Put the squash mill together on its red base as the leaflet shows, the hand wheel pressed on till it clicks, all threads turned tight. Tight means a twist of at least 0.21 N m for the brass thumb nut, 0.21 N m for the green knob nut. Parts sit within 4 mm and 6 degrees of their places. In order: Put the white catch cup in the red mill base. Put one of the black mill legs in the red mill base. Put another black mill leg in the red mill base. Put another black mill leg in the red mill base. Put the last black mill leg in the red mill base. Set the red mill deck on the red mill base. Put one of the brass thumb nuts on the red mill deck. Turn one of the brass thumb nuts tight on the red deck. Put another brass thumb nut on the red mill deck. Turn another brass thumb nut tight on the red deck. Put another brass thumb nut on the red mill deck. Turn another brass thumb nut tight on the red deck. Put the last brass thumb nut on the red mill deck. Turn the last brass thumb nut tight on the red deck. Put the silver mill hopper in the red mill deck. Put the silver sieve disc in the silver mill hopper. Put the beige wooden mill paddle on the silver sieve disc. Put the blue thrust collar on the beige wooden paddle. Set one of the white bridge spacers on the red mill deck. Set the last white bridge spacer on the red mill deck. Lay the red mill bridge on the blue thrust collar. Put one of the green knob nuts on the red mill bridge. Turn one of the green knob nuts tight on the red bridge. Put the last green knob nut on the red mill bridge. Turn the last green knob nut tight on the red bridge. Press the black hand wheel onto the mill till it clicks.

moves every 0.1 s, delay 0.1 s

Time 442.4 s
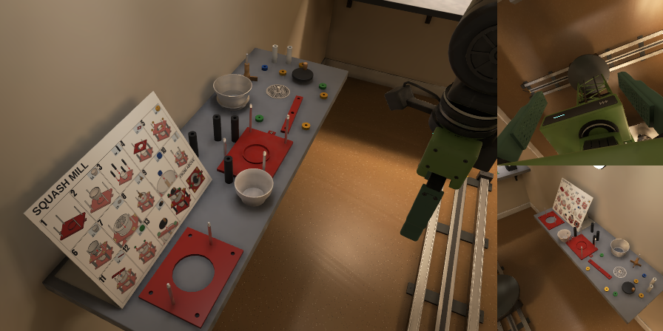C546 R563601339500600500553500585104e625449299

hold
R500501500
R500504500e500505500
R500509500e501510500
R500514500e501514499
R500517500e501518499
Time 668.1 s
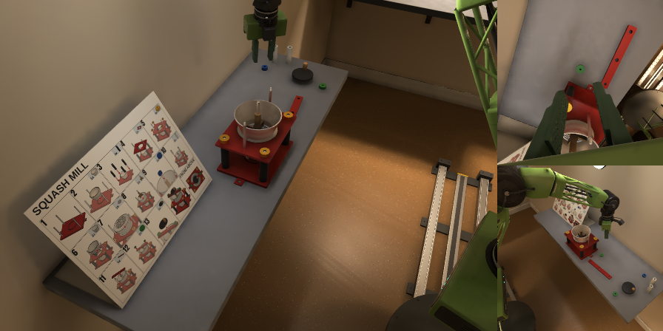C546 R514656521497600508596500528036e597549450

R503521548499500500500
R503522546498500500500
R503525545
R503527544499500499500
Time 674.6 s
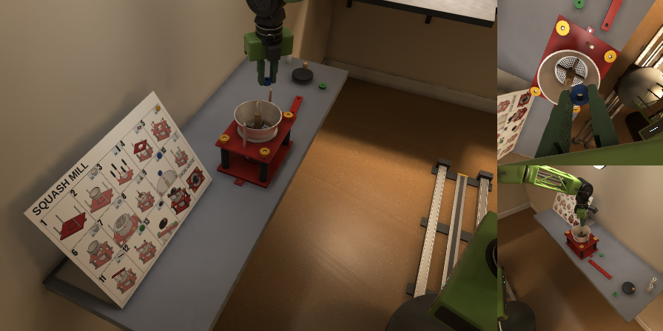C546 R513648471501600501595499532021e604535421

R494500492
R498500498
hold
hold
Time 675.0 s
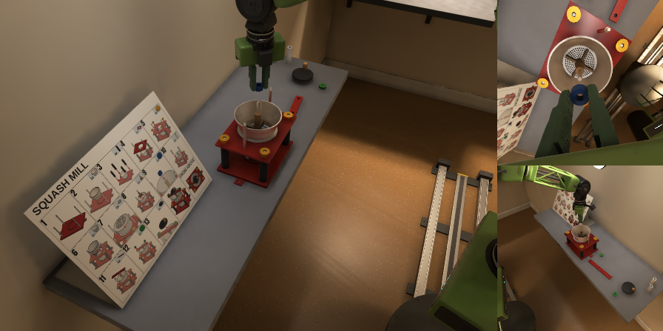C546 R510648469501600500595499532021e603536420

R500509500499499500500
R500519500
R500523500
R501520499
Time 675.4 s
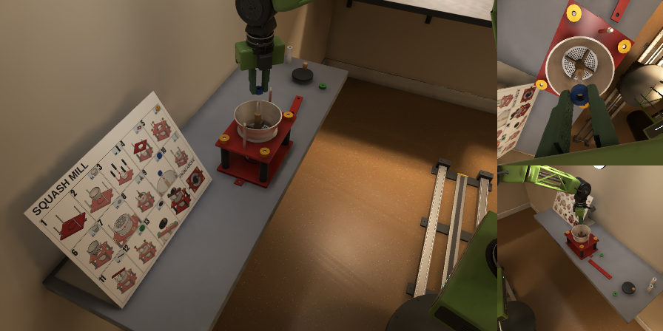C546 R510654469501600499594500533021e600537422

R500517500
R499515500
R500519500
R500523500
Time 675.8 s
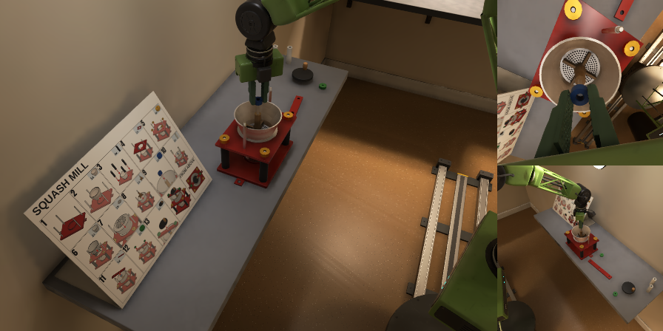C546 R510661469501600499594500533021e597539423

R500520500
R501512500
R501506500
hold
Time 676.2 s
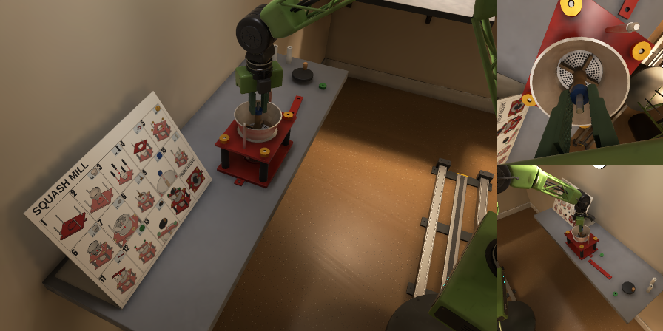C546 R510668469501600500594500533021e595541424

hold
R499501500500500500515
hold
hold
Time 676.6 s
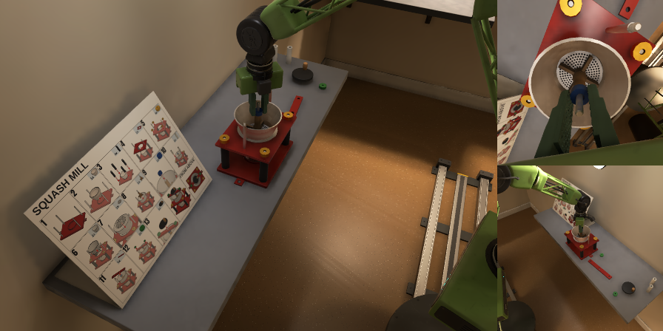C546 R510669469500600500594500533030e595541424

hold
R500494500
R500485500
R501476501
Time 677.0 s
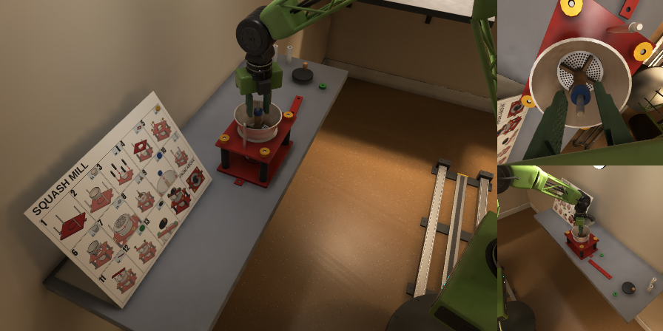C546 R510667469500600500594500533036e596540424

R501471503
R502473513500501500497
R504482529
R505493543
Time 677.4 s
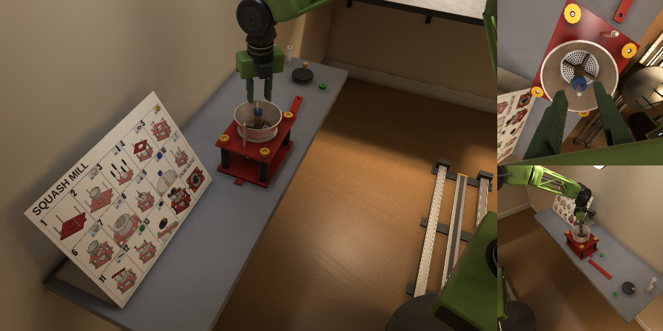C546 R511655473500600500595500532034e600538425

R506498549
R507499551
R507500553
R507502553
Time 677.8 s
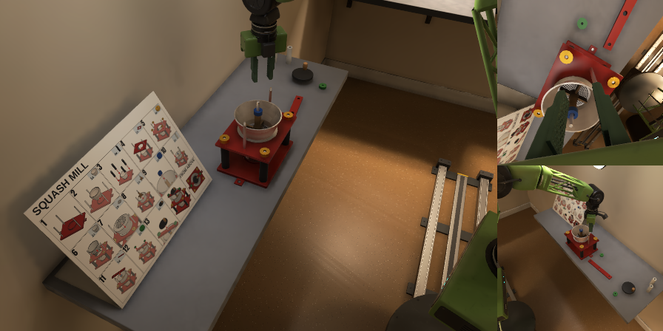C546 R514654494500600499595500532033e599542437

R507502552500501500500
R507502552
R507504552
R507506552
